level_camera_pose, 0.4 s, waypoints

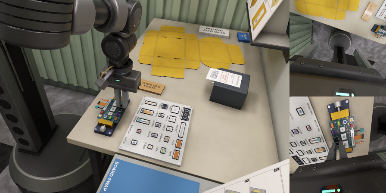R -55 485 530, 0 100 0, -96 0 29, 10. L -88 222 885, 0 100 0, -21 0 -98, 110. Base. Camera 530, 2 65 76, 100 -4 0
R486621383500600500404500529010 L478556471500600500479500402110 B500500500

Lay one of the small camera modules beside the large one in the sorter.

R504621381500600500404500529007 L478555471
